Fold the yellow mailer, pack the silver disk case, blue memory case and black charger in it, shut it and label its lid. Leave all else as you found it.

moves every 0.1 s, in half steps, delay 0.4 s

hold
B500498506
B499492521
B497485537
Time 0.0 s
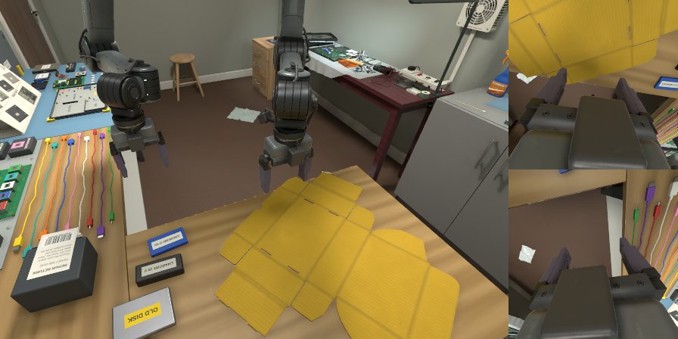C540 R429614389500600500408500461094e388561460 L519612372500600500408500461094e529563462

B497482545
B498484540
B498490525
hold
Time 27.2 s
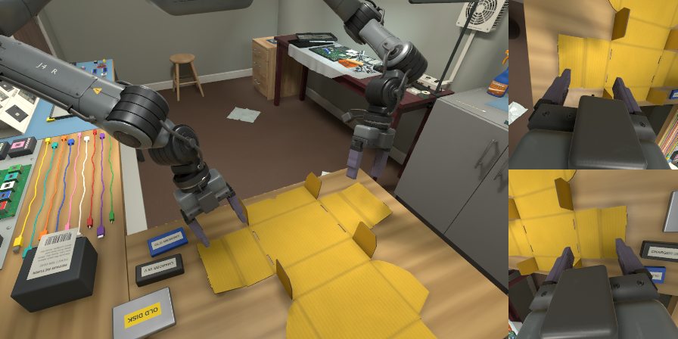C540 R483618340534593485417523450080e391526360 L575618385489592462409475466081e588546484

R545498489493466511500 L412508547479508507492e488502576
R547500490493466511500 L419516542477506506500e484502569
R547502488495466510500 L432522536475504502500
R544504487495464510500 L455522524477496493500
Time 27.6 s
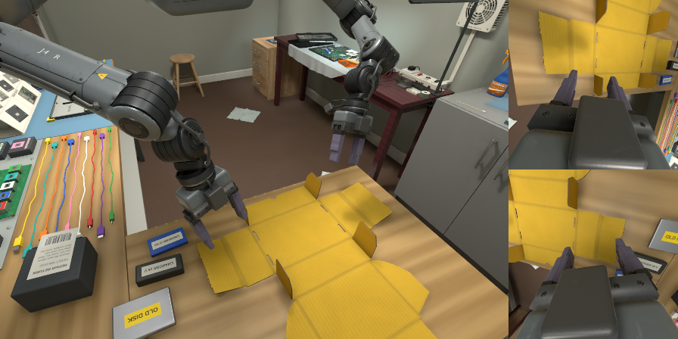C540 R489613337530595489433512427080e399521356 L557615397481583447409465477057e588548506

R544504487493464511503 L482518508477488482496
R540508486493466511500 L492518503478484478500
R538510487492468509500 L494518502478484478500
R528514488492466509500 L496520501478484478500
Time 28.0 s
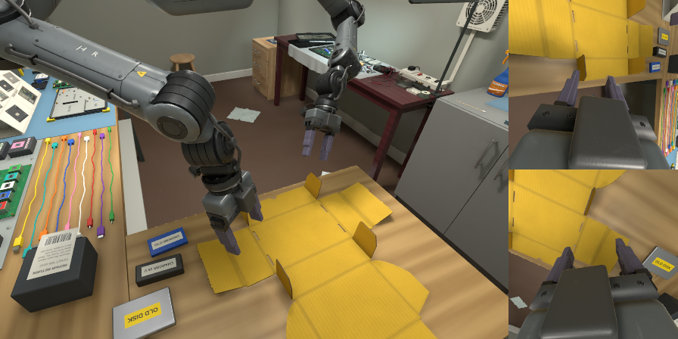C540 R499614334525597492455504411080e414520354 L543619405480573434409462485050e584549520

R521514488493466511500 L498522501477482476495
R519514487491466511500 L499524503477482476500
R519516487491466510500 L499522503477484476500
R517518488492466509500 L499522503477484476500
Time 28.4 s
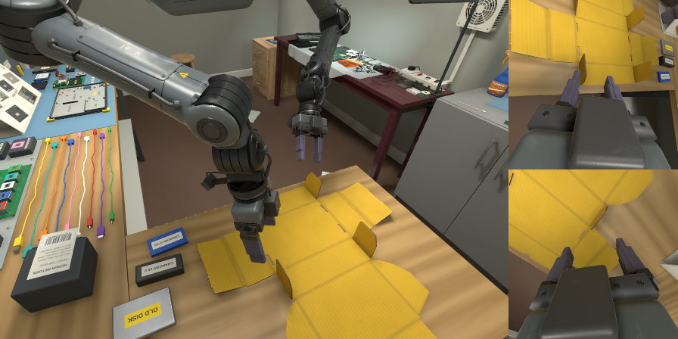C540 R506616332520598493476498403083e425519354 L541622405497564423406472480046e577554525

R517518488493466511500 L499522503478482478496
R516520486493466511500 L497520503478482478500
R516520486492466509500 L497520503477484476500
R516520486491466510500 L495520504477484476500
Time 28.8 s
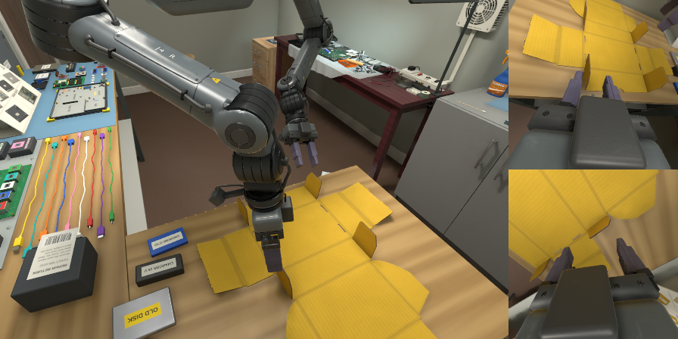C540 R511620329513599491507490401083e439519357 L541628406520546413405487471041e559566527

R515518488492468509500 L495518504480484479500e436528467
R510510492496482506500 L498510505489490487500
L500502500496496495497
L502500499500500500497
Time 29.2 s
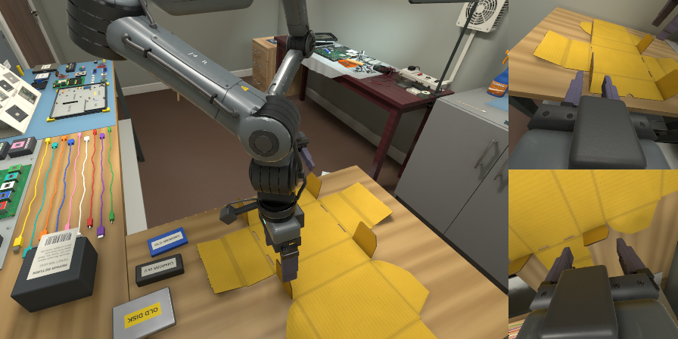C540 R514624326509599489531487406083e448519360 L540632407536528411408496462037e548572525

R500500500500500500500 L500500500501500502497
hold
L500500500500500500500
hold
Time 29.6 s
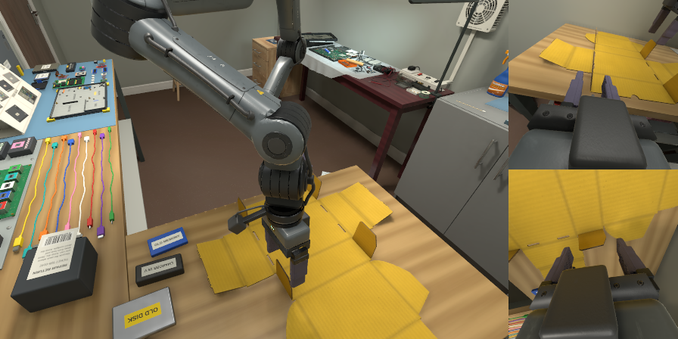C540 R516626324506599487542486410083e455520363 L540634408543518411410501457037e538576520

hold
R501534497503500501500 L521506461501502502500
R502564495506500504497e569546565 L539512428503502503496
R505558496 L540510431
R505538496501500502500 L524510454
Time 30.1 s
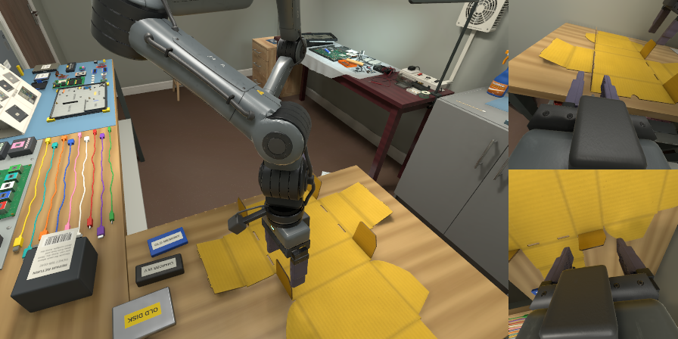C540 R516626324506599487542486411083e455520363 L540634408543518411410501457034e538576520

R498524501 L510508473
hold
hold
R499500498500500500493 L498500501500500500493
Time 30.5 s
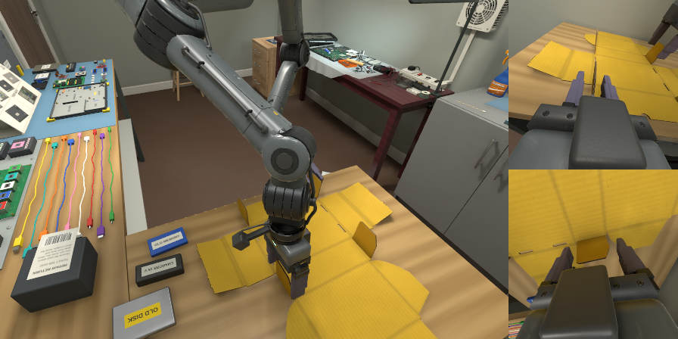C540 R516638323504599491542490410080e469532379 L547636394542520411410500457034e540577511

hold
R500500500500500500493 L500500500500500500493
R500500500
R500500500500500500493 L500500500500500500494
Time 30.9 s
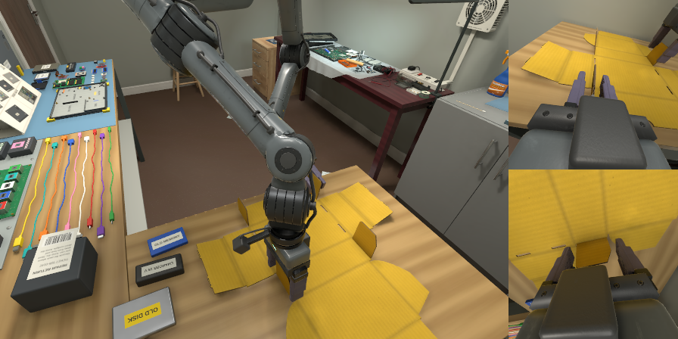C540 R517638323504599490542490410073e470533381 L548636393542520411410500457023e540577510

hold
R500502500500500500493 L500500500500500500497
R500502500 L500500500
L503500501500500500497
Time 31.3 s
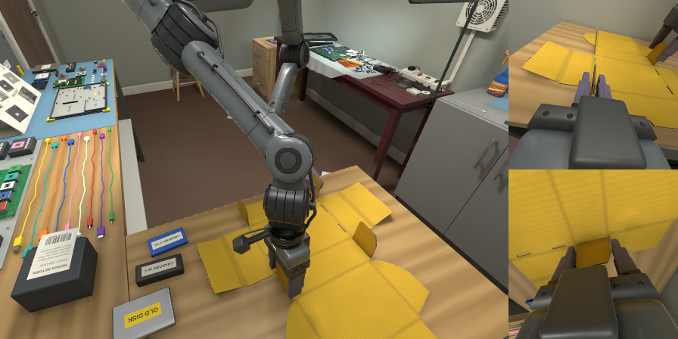C540 R517638324504599490542490410063e470533381 L548636393542520411410500457010e540577510

hold
hold
hold
R486524509497500499500e478500480
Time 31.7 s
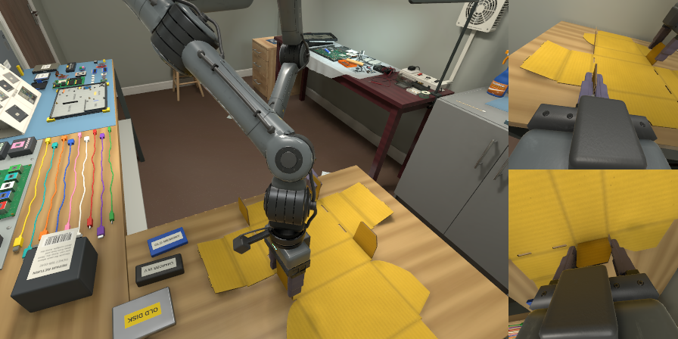C540 R517638324504600491542490410063e470533381 L547636392542520411409499458007e540577510

R484526516493500498500e453498457
R496506514490498497500e438500449
R508490512492496496500e444502460
R508490506492498494500e454504471 L498500501500500500500
R505490502492500494504e456502475
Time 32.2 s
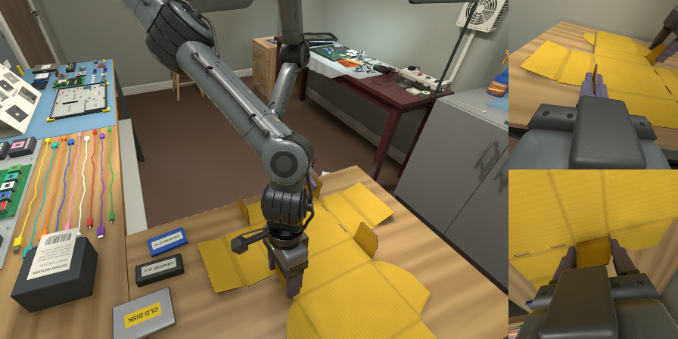C540 R515639323505599487541486410064e465532376 L548636392541520411409500458007e540577510

R501492504489500491500
R499492509481500488500
R498490511474500486500
R496492514471500484500
